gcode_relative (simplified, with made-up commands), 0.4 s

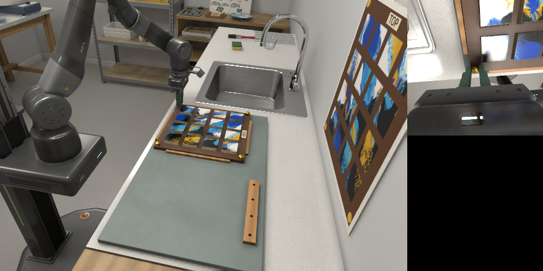R 416 338 45, 0 0 -100, -3 -100 0, 17. Base. Camera 675 -714 642, -11 81 -58, 98 17 5

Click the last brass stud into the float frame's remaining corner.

G91 G1 X0.7 Y-0.1 Z3.3 A-0.1 B0.1 C0.0 S13.6
